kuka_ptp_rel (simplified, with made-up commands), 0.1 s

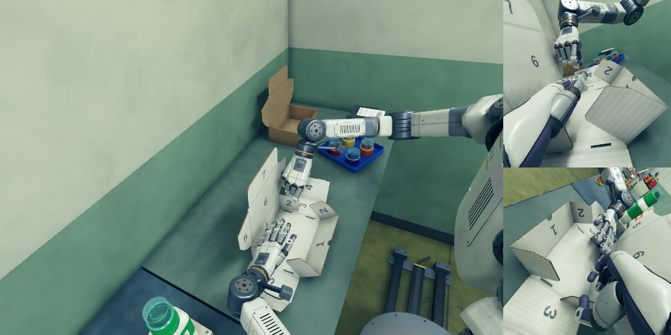R joints 48 37 -51 93 84 -73 -57, 529 -117 871, 11 0 -99, -8 100 0, 13, tips 18 28 107, 17 68 110, 6 43 75, -10 41 65, -21 39 59. L joints 30 34 -44 78 115 -62 -65, 485 77 803, -22 -56 -80, -31 82 -48, 29, tips 55 -104 74, 26 -141 100, 4 -154 102, -18 -145 97, -39 -122 86. Torso joints 701. Base. Camera 283 508 1564, 43 -64 -64, -87 -49 -9

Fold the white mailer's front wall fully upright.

R: PTP_REL {A1 -0.71, A2 1.58, A3 0.10, A4 3.86, A5 -0.26, A6 -0.42, A7 2.70}
R: GRIP(10.7)
R: SET_thumb({thumb_x 1.0, thumb_y -0.1, thumb_z -0.6})
L: PTP_REL {A1 0.03, A2 -0.04, A3 0.01, A4 -0.14, A5 0.03, A6 -0.07, A7 -0.07}
L: GRIP(29.2)
